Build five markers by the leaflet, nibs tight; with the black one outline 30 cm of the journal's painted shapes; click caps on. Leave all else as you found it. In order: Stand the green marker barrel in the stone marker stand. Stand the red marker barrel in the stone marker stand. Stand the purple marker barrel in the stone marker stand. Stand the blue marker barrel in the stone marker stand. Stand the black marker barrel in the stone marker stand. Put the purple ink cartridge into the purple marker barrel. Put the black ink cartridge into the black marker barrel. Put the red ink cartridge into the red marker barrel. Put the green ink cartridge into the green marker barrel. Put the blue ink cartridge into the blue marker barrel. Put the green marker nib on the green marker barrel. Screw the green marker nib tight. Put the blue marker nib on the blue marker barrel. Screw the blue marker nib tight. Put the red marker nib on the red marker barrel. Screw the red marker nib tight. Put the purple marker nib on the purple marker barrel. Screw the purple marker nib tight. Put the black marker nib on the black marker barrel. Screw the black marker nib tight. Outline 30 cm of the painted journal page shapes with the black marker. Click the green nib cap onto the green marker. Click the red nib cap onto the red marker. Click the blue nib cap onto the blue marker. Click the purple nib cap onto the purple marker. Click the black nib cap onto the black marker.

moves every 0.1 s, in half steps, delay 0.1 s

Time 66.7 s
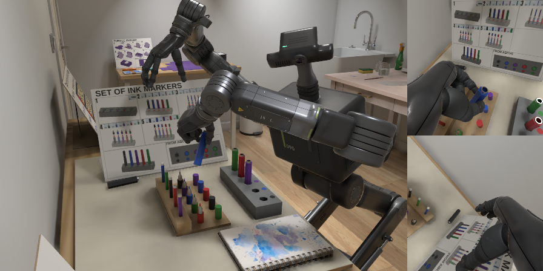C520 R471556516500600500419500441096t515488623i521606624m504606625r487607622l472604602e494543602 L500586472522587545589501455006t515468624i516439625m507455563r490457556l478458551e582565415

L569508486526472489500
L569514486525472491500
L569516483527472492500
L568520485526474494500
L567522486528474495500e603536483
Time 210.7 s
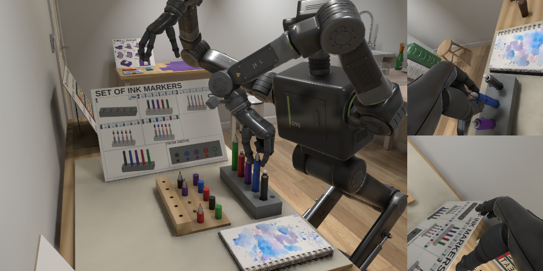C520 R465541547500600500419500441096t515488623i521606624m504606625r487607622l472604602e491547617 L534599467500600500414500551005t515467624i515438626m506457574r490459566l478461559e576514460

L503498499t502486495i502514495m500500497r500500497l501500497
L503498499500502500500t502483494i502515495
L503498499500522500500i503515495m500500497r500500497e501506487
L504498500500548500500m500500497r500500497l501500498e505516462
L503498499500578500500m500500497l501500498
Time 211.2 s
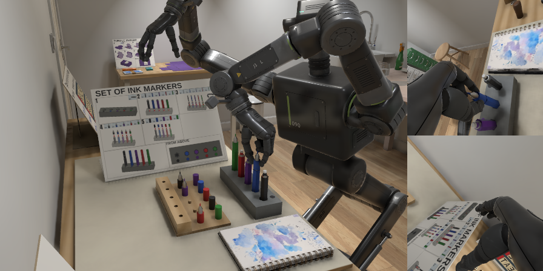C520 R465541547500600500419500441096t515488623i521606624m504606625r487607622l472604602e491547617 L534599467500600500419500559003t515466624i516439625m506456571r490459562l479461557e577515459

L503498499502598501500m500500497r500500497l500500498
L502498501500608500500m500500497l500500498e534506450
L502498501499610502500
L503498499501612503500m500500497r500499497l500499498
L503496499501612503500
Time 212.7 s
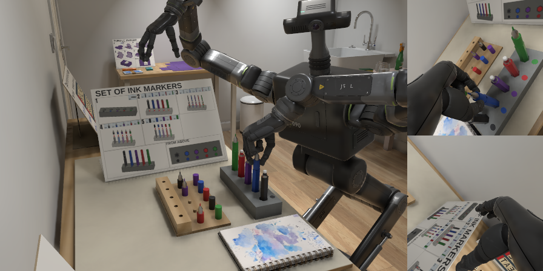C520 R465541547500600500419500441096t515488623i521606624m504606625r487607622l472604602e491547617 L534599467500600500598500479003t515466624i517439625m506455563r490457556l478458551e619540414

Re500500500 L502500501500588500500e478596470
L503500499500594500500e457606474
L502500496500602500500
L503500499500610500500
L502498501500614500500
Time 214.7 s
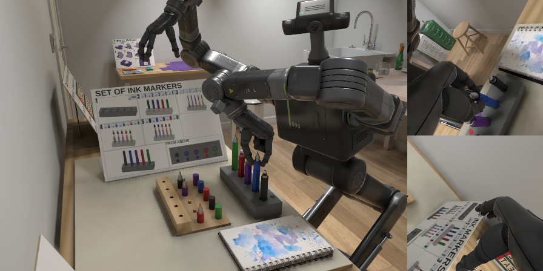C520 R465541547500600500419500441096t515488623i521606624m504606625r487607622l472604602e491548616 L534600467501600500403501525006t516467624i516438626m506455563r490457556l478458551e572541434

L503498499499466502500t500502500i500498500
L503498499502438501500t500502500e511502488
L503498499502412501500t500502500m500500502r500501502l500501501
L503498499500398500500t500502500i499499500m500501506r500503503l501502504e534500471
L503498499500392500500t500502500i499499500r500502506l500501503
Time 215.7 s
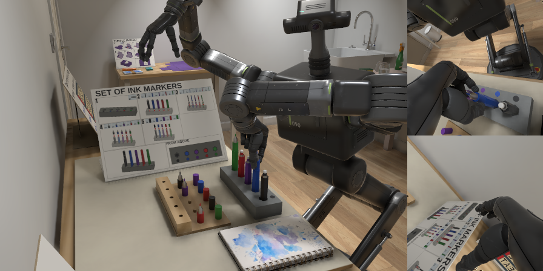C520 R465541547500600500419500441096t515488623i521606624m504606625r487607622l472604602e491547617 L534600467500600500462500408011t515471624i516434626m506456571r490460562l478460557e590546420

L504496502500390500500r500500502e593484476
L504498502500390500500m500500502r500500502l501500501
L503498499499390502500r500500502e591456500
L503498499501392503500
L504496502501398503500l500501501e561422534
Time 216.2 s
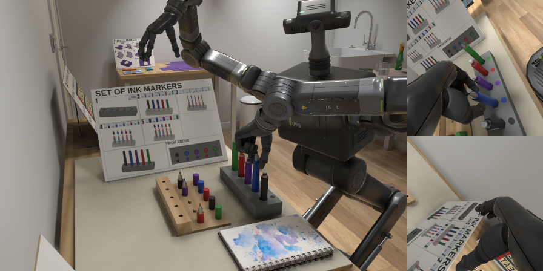C520 R465541547500600500419500441096t515488623i521606624m504606625r487607622l472604602e491547617 L534600466501600500555499416011t515472624i516434626m506456573r490460565l479460559e612543414

L504496502499408502500
L504496502499424502500e522394572
L502498501499438502500
L502498501500446500500
L503498499498448499500e489420587
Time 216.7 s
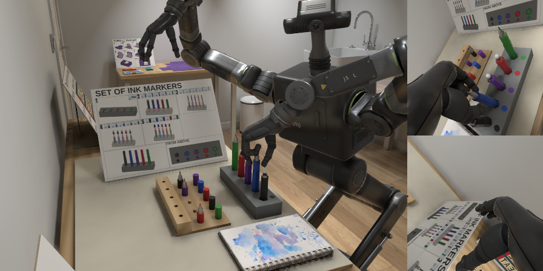C520 R465541547500600500419500441096t515488623i521606624m504606625r487607622l472604602e491547617 L534600467500600501595500470011t515472624i516434626m506456574r490460566l479461560e621520428

L504498500498446499500e488450560
L504498500500442500500e484476533
L500498500502440501500e480488519
L501498498500438500500e473494512
L502498501500422500500e454504505
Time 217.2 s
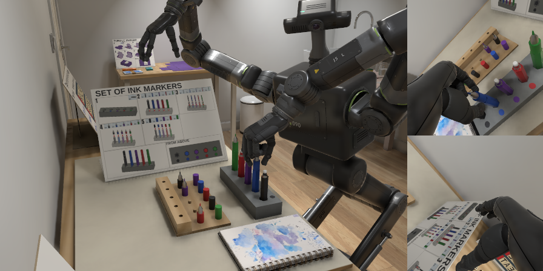C520 R465541547500600500419500441096t515488623i521606624m504606625r487607622l472604602e491547617 L534600467501600501598499518011t515472624i516434626m506456574r490460566l479461560e618508441

L502498501499402502500e430512498
L500498500499390502500e406524496
L501498498500388500500e395538495
L503498499501388498500e393540503
L504500500501388498500
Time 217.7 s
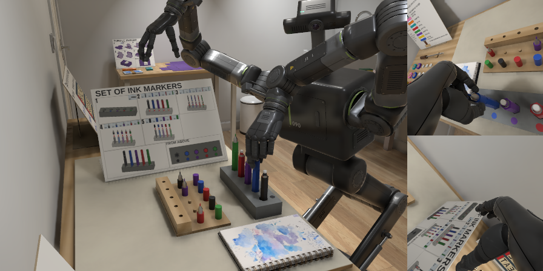C520 R464541547500600500419500441096t515488623i521606624m504606625r487607622l472604602e491547617 L533599466499600501550500587011t515472624i516434626m506456574r490460566l479461560e601513441

L505500503501390498500e416522532
L505500503499390497500
L504500500501390498500
L503498499501392498500e455510537
L503500499501406498500
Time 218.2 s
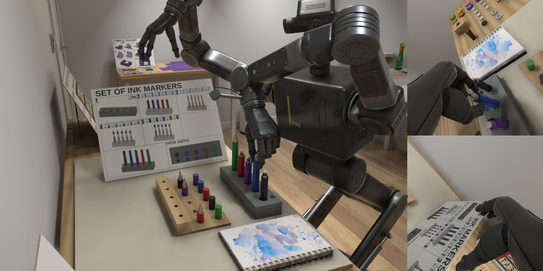C520 R464541547500600500419500441096t515488623i521606624m504606625r487607622l472604602e491547617 L534599467500600500457500590011t515472624i516434626m506456574r490460566l479461560e581518447

L503498499500424500500t500499501i500503500e479496534
L503498499500456500500t500496501i500506500e492486532
L502496501500482500500t500496500
Lt500494500i500506500
Lt500496499i500504499
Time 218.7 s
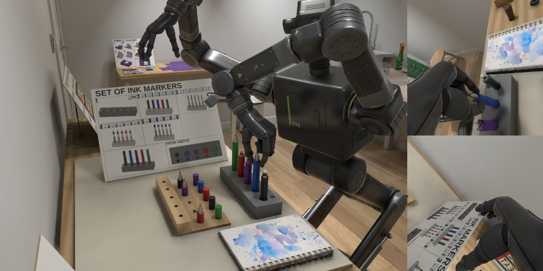C520 R465541547500600500419500441096t515488623i521606624m504606625r487607622l472604602e491547617 L534599467500600500422500562007t515469625i515438626m506456574r490460566l479461560e577517454

Lt501490497i502510497m500501499r500499499l500500499
Lt502484495i503516494m500500497r500500497l501500497
Lt502482493i503517493
Lt502481494i503518493m500500497r500500497l501499497
L503498499500518500500t501482494i502516494m500500497r500500497l501499497
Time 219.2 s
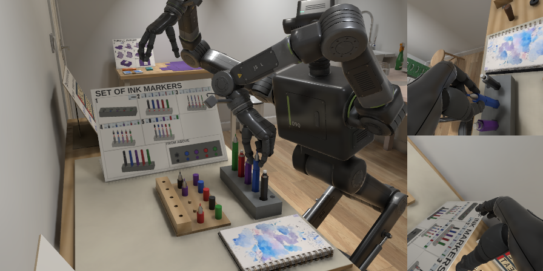C520 R465541547500600500419500441096t515488623i521606624m504606625r487607622l472604602e491547617 L534600467500600500422500563004t515467624i516441625m506456571r490460563l479461557e576517454

L503498499502546501500t501487496i502512496m500500497
L504498500502576501500m500500497r500500497l500500498
L504498500500600500500i502512496m500500497r500500497l500500498e532500463
L504498500499612502500t501486496i502513496m500500497l500500498e537512441
L503500499501614503500t501484495i502515495m500500497r500499498l500499498e543528421
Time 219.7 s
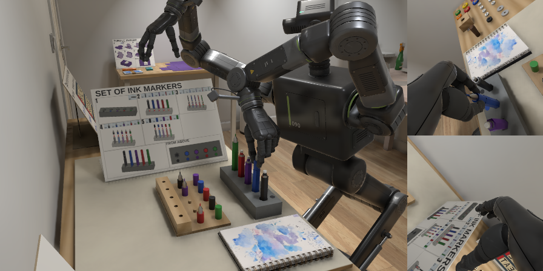C520 R465541547500600500419500441096t515488623i521606624m504606625r487607622l472604602e491547617 L534600467501600500469500595004t516467624i516441625m507456567r490460559l479460553e581516451

L503498499501614503500t501482494i502517494m500500497r500499498
L503500499500614500500l500499499
L502498501500614500500m500499498r499499499l500499499
L502498501500614500500e590544419
L503498499501612503500
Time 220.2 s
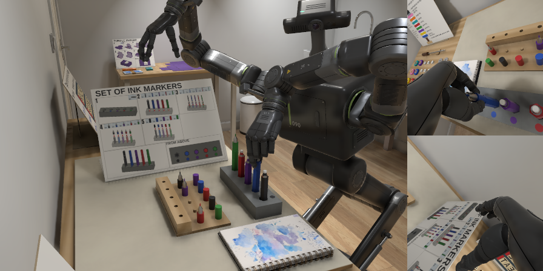C520 R465541547500600500419500441096t515488623i521606624m504606625r487607622l472604602e491547617 L534600467501600500563499578004t516467624i516441626m507455563r490459557l478459551e596523431

L504498500501612503500r500498499
L503498499502606501500e583570441
L504498497502596501500
L501498498502590501500
L501500498502586501500
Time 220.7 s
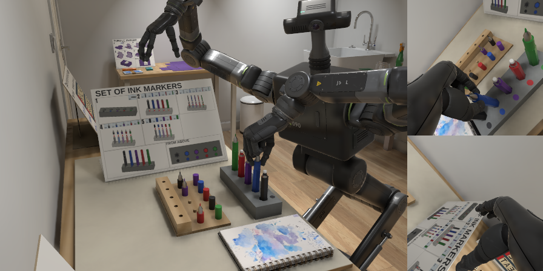C520 R465541547500600500419500441096t515488623i521606624m504606625r487607622l472604602e491547617 L534600467500600499600500497004t516467624i516441626m507455563r490457556l478458551e616539415

L501498498503584499500e503570474
L501498498503586499500e485580473
L503500499503586499500
L503500499502584501500
L502498501500578500500
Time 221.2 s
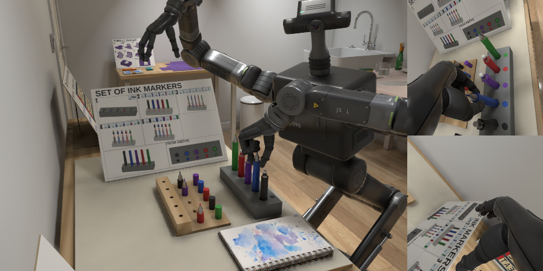C520 R465541547500600500419500441096t515488623i521606624m504606625r487607622l472604602e491547617 L534600467500600500571500430004t516467624i516440626m507455563r490457556l478458551e617556409

L502498501500572500500
L502498501500566500500t498483494i503518493
L503500499500560500500t496488496i502514495e452512508
L503500499500552500500t495491497i502511496
L503498499500540500500t495490497i502513496
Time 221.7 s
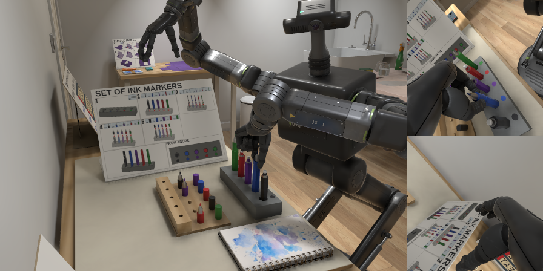C520 R465541547500600500419500441096t515488623i521606624m504606625r487607622l472604602e491547617 L534600467500600500521500402004t518466624i515440626m507455563r490457556l478458551e606562410

Lt495488496i502515495
L503498499500506500500t495486496i503517494
Lt495485495i503519493
Lt495484494
Lt496487495i503517494
Lt498494498i501507498
Lt500501500i500499500
Lt500501500
Lt500502500i500498500
Lt500502500i500498500
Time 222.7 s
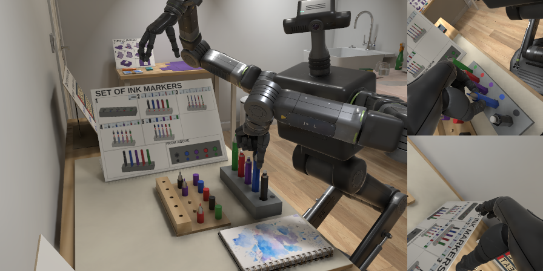C520 R465541547500600500419500441096t515488623i521606624m504606625r487607622l472604602e491547617 L534600467500600501508501400006t518467624i515438626m507455563r490457556l478458551e601563410

Lt499505500i499496499m500500501
L502498501t498505500i499495499m500500502r500501502l501502503
Li500496500m500502507r500502506l501502506
Lt498502500i500498500m500502508r500502504l500501504
Lt498494500i500505500m499501509r500502508l500501506
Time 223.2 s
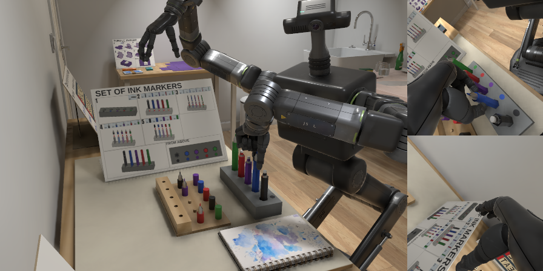C520 R465541547500600500419500441096t515488623i521606624m504606625r487607622l472604602e491547617 L534600467500600500508500400014t517473624i515433625m507455565r490458558l479460554e601563411

Lt499494500i501511500
L503498499500504500500
L503498499500508500500t500496500i501506500m500500501
L503498499500516500500t500497499i500503499
L503500499500528500500t500490497i501509496m500500498r500499498l500499498
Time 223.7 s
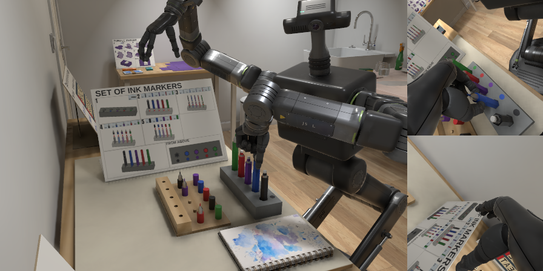C520 R465541547500600500419500441096t515488623i521606624m504606625r487607622l472604602e491547617 L534600467500600500505500400006t515469625i516440626m506456574r490460566l479461560e600563411

L502500501500540500500t501484495i503516494m500500497r500500497l501500497e464500512
L502498501500550500500t501483494i503518493
L503498499499552502500m500500497r500500497l501499497
L503498499500550500500m500500497r500500497l501499497
L503498499500538500500t498486495i503516494m500500497
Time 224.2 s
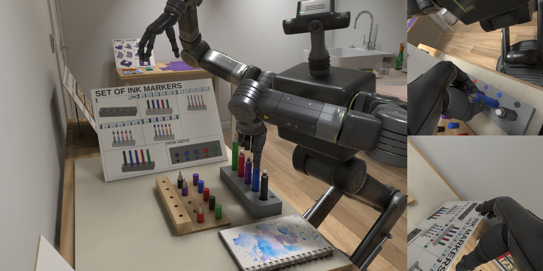C520 R464541547500600500419500441096t515488623i521606624m504606625r487607622l472604602e491547617 L534600467500600501471500404003t518466624i516440625m506456571r490460563l479461556e592564414

L502498501500522500500i503517494m500500497r500500497l500500498
Lt496485495i503518493m500500497l500500498
Lm500500497r500499497l500500498
Lm500500497l500499498
Lt496487496i502515495
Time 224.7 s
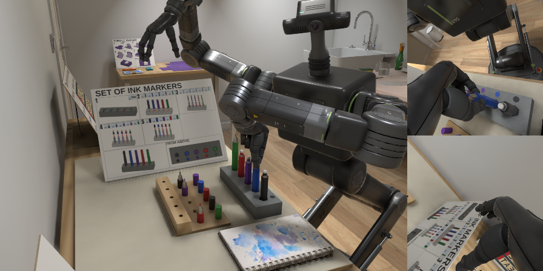C520 R465541547500600500419500441096t515488623i521606624m504606625r487607622l472604602e491547617 L534600467500600501454501411002t519466624i516441625m506456566r490460558l479460553e587565416

Lt498495498i501506498m501500500r500500501l500500501
Lt500501500i500499500m500500502r500501501
Lt500501500i500499500
L503498499t500501500i500498500
Lt500502500i500498500
Lt499505500i499495500r500500501
Lt497506500m500501503r500500503l500500502
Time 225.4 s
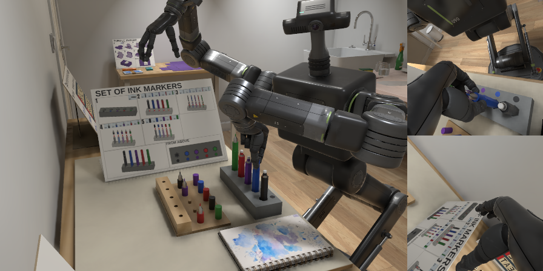C520 R465541547500600500419500441096t515488623i521606624m504606625r487607622l472604602e491547617 L534600467500600500454501411007t519469624i516437626m506456567r491460559l479460553e587565416

Lt497504500m500501505r500500504l500500503
Lm500500505r500500502l500500503
L503492499t498501500i500498500m500500504r500500502l500500503
L503482499r500500502e501484503
L503466499500498500500m500500502
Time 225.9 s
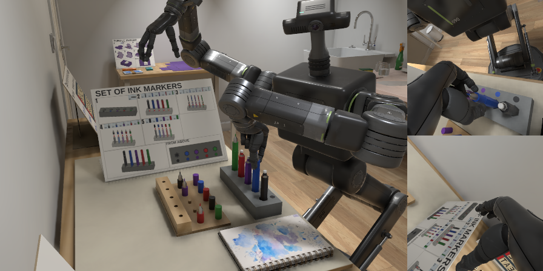C520 R465541547500600500419500441096t515488623i521606624m504606625r487607622l472604602e491547617 L534599467500600501454501411014t516474624i515432626m506457573r491460563l478460557e587565416

L501450498500492500500r500500502l500500501
L492444493500484500500
L479444484500474500500r500500502l501501502
L466458475500466500500
L454480468499462502500e497482505
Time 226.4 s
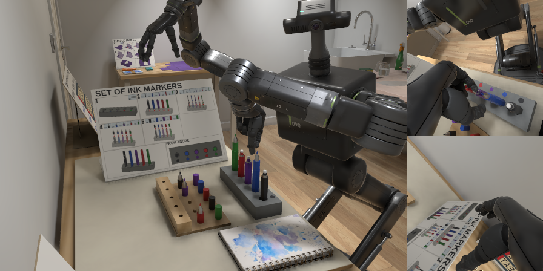C520 R465541547500600500419500441096t515488623i521606624m504606625r487607622l472604602e491547617 L531587465500600501467501406015t515474624i515431626m506457574r491460565l479460559e588559417

L446502461499462502500
L442518459500462500500
L442528459500462500500
L446536461499462502500
L450540463499462502500e493512501
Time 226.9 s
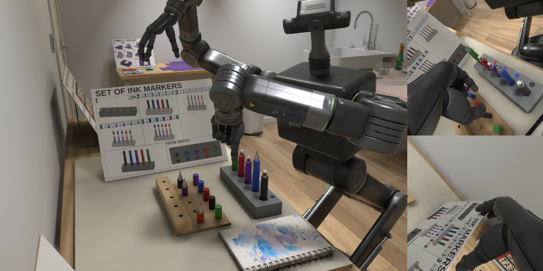C520 R464541547500600500419500441096t515488623i521606624m504606625r487607622l472604602e491547617 L516590455501600501499501400015t515474624i515431626m506457574r491460566l479461560e586558418

L451542464499462502500
L452544467499462502500
L452548467499462502500
L457550467499462502500
L460552469499462502500
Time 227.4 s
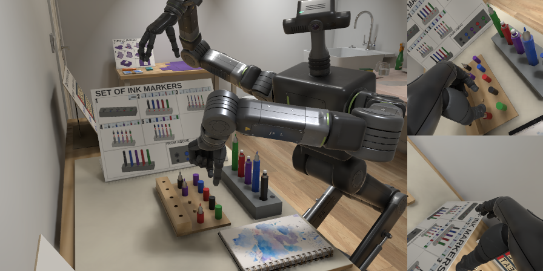C520 R465541547500600500419500441096t515488623i521606624m504606625r487607622l472604602e491547617 L503602446500600500532500405015t515474624i515431626m506457574r491460566l479461560e584563418

L466550475499466502500e496516500
L476548482500472500500
L487540491499480502500
L496534495
L501522498
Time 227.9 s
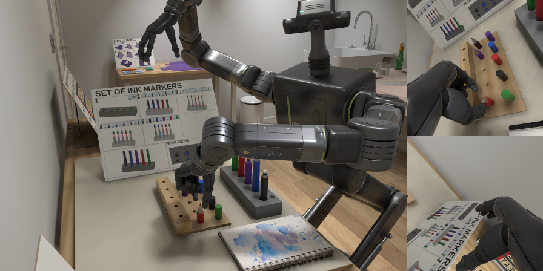C520 R465541547500600500419500441096t515488623i521606624m504606625r487607622l472604602e491547617 L496614441500600500554500416015t515474624i515431626m506457574r491460566l479461560e583568417

L503510499
L503500499500500500500
hold
hold
L504512502
L504526502t500498500i500504499
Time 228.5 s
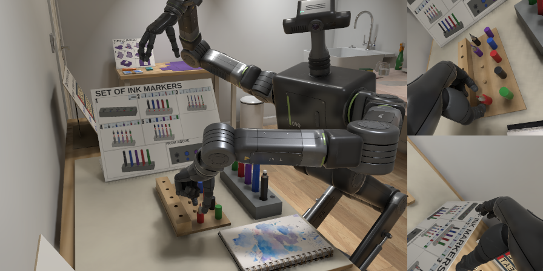C520 R465541547500600500419500441096t515488623i521606624m504606625r487607622l472604602e491547617 L496617441500600500555500416015t515474624i515431626m506457574r491460566l479461560e583569417

L504532500t500492500i501510500
L503524499t500495500i501506500
L502512501t501495499i501506499m500500499r499499499l500500499
Lt501489497i502511496m500500497r500500497l500500497
Lt501483495i502516494
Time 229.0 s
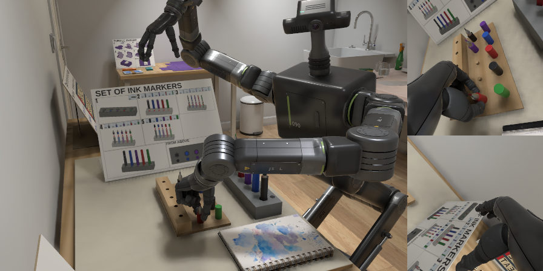C520 R465541547500600500419500441096t515488623i521606624m504606625r487607622l472604602e491547617 L496623441500600500555500416006t515469624i516438626m506457574r490460566l479461560e584573417

L503498499m500500497r500500497
Lm500500497r500500497l501500498
Lt502485495m500500497l501499498
Lm500500497r500500497l501499498
L503490499m500500497r500500497l500500498
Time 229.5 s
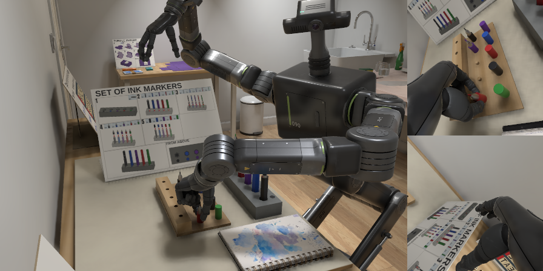C520 R465541547500600500419500441096t515488623i521606624m504606625r487607622l472604602e491547617 L496623441500600500555500416003t515467624i516440625m507456569r490460561l479461556e583573417

L503476499e499484502
L506462506500494500500m500500497r500499497l500500498
L512454516500484500500
L521452528502474501500
L529452539502466501500m500499498r499499499l500499499
